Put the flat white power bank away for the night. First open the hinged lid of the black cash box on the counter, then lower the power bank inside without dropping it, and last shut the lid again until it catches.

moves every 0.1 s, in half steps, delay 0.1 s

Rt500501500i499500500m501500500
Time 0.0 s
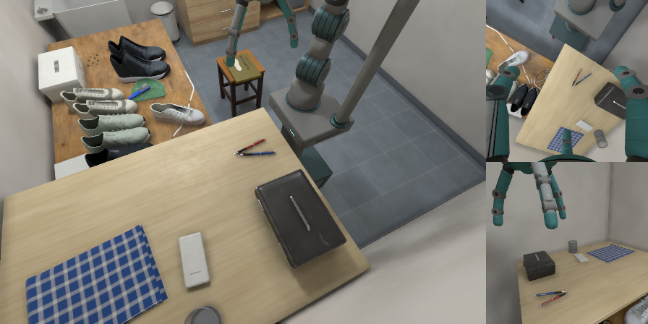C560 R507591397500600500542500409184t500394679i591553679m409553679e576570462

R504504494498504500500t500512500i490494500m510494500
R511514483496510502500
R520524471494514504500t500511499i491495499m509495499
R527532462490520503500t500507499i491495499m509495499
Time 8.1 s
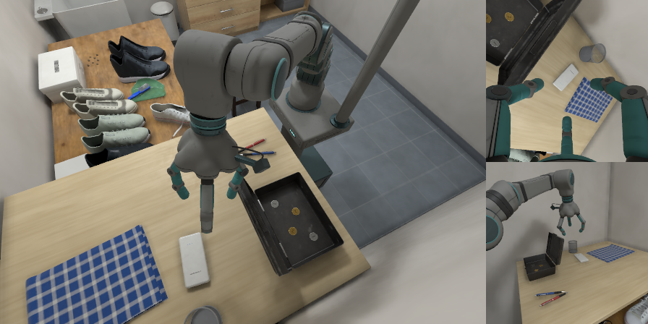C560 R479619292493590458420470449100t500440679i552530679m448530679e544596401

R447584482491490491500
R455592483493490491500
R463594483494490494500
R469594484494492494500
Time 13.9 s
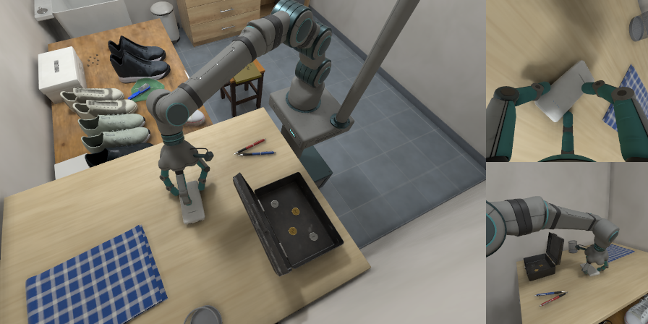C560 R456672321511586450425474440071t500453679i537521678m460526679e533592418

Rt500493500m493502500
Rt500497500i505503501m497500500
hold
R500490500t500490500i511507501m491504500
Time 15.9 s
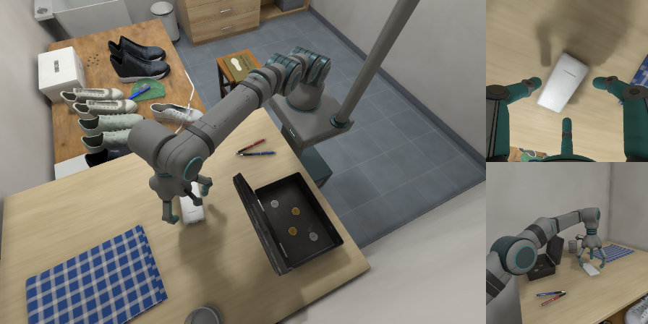C560 R454667315499600497404498472110t500436679i556533679m444532679e528617393

hold
hold
R498518498502500498500
R498534498506500494500
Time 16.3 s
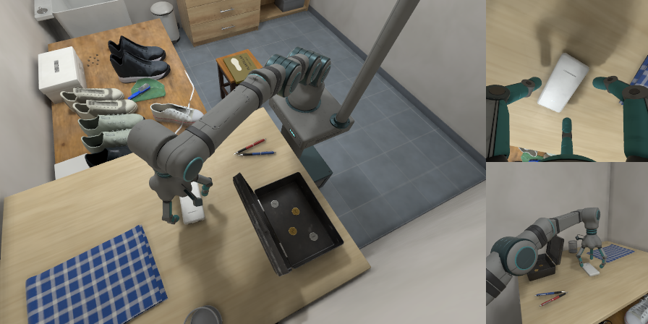C560 R454667315499600497404499472110t500436679i556533679m444532679e527618392

R500538498506500494500
R500528498
R500522500502500498500
R500520502
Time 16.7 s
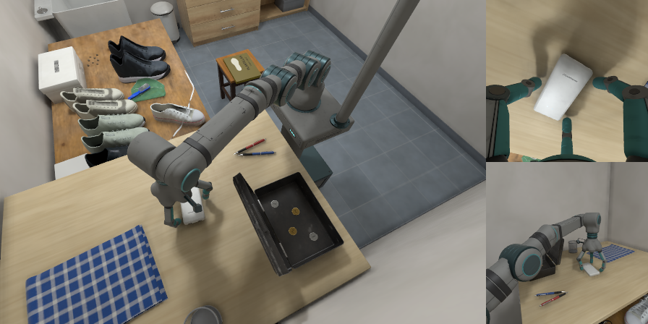C560 R454674315502600500404502472110t500436679i556533679m444532679e526624390

R500512500500500500500
hold
hold
R500510502t500505500i496498500m505498500
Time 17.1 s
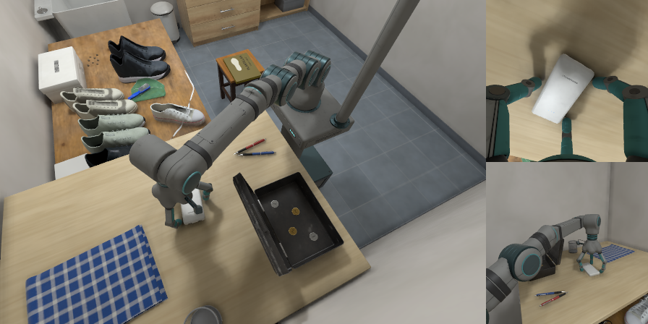C560 R454676314502600501404502472109t500436679i556532679m444532679e526624390

hold
Rt500505500
Rt500505500i496498500m505498500
Rt500505500i496498500
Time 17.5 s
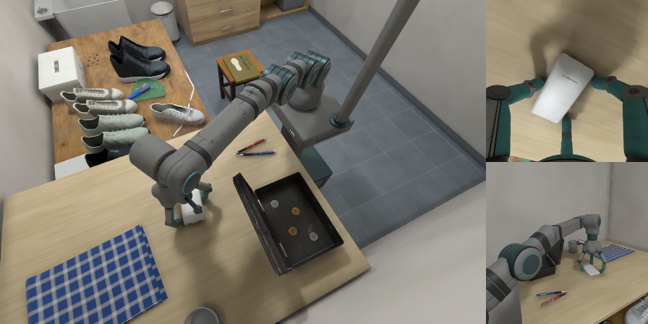C560 R453676315502600501404502472104t500440679i554531679m445531679e526623390

Rt500500499i496498500
Ri496498500m500501500
Rt500498500i496498500
Ri496498500m500501500
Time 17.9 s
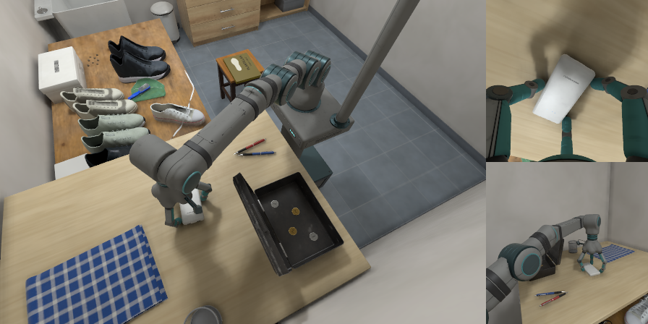C560 R453676315501600501404502472101t500441678i552530679m446530679e526623390

Rt500502500i497498500m504498500
Rt500512498i486491497m516491498
Rt500523495i473484492m529484493
Rt500530491i464479486m538479487
Rt500529491i472480489m528481489
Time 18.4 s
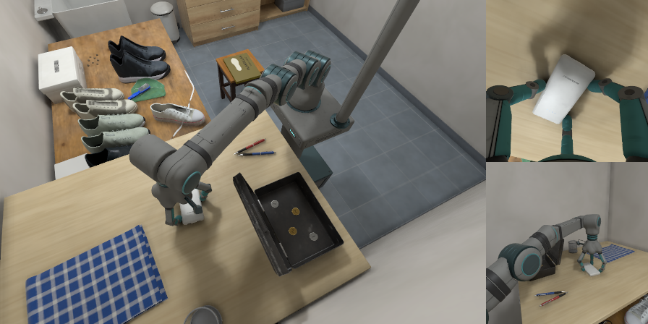C560 R453676315502600501404502472086t500445678i543527677m456528677e526623390

R502506500t500533490i474479488m525479488
Ri481480491m518481491
Rm517481491
Ri486480491
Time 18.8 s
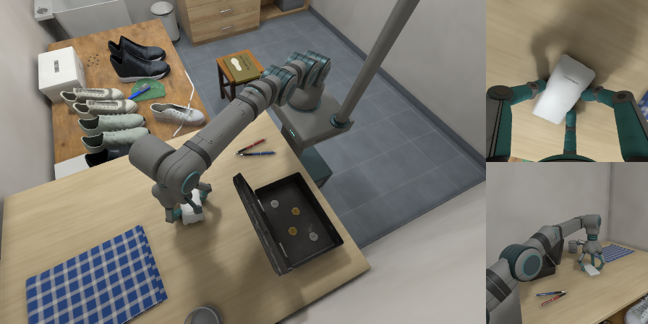C560 R454676315502600501404503472064t500446678i524526673m474526673e526624390

hold
hold
R502500500
R502490500500500500500
R504468506498500502500
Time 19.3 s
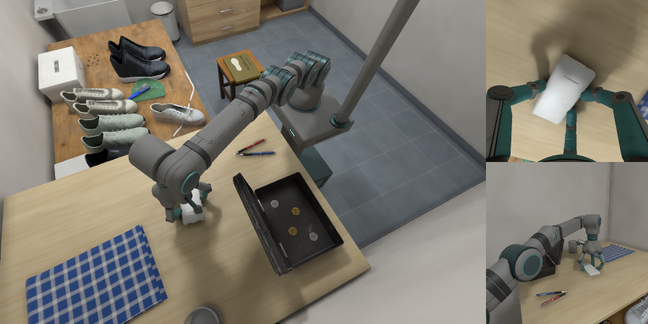C560 R454676315503600501404503472063t500446678i524526674m475526673e526624390

R509446515494500506500
R520436528
R531438540498498502500
R537438549
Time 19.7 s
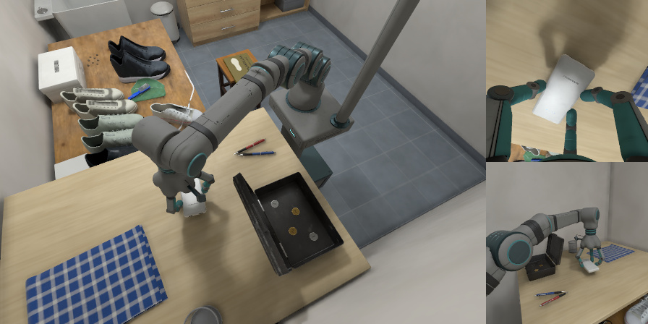C560 R457665319500600498404499472063t500446678i524525674m475525674e530611396

R542436551500498500500
R550440554500496500500
R558442554500496502500
R564444553500496502500
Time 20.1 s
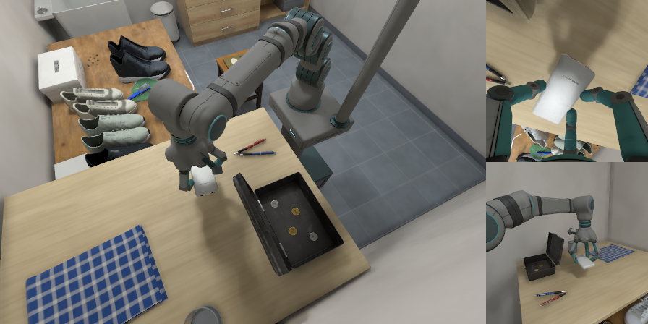C560 R467652331499600496405498469063t500446678i524525674m476525674e540593409

R573450551498496502500
R581458546
R592468535498496500500
R597480521498496500500
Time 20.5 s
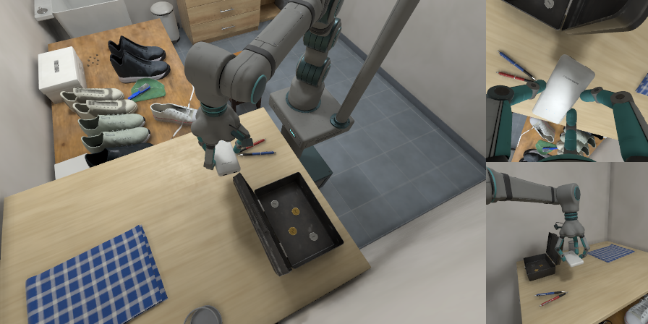C560 R484643341497600494406495467063t500446678i524525674m476525673e554580425

R600492503498496500500
R597504483500496500500
R593514465502496498500
R584522450502496496500
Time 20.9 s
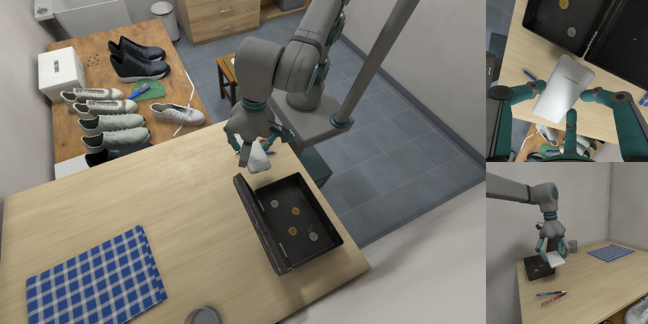C560 R506642340496600493407493464063t500446678i524525674m476525673e564575437

R575526439500496496500
R567528429502496496500
R562528422
R556528420502498496500
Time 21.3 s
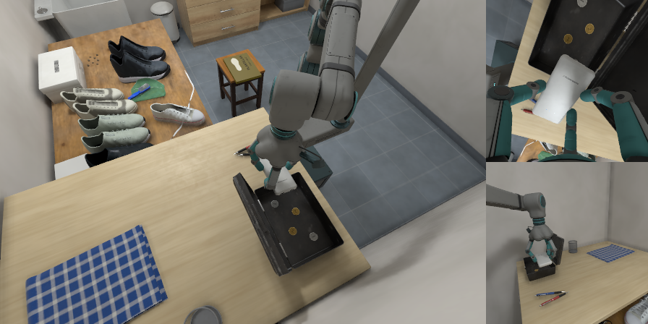C560 R523648326497600495408496461063t500446678i524525674m476525673e566577430

R548528415504496496500
R542528417504496496500
R535522430504498498500
R526514446
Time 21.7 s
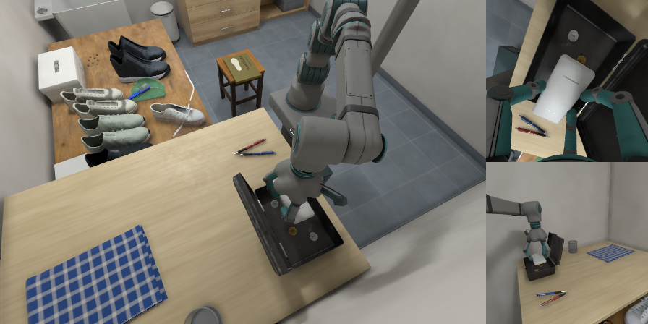C560 R534655306499600500409499459063t500446678i524525674m476525673e566586409

R515512463500500498500
R510506477
hold
R500498498
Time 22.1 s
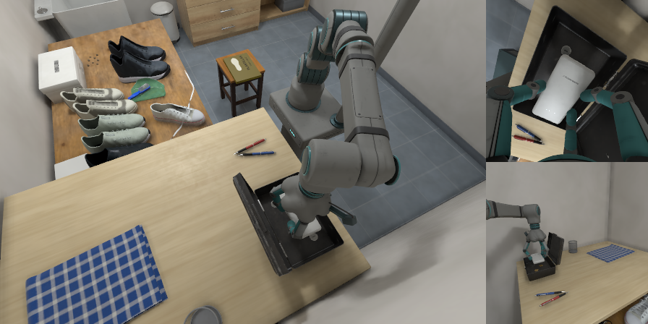C560 R537657300500600500409500459063t500446678i524525674m476525673e567590403

hold
R500498500
R500504500
R500522500
R498540500
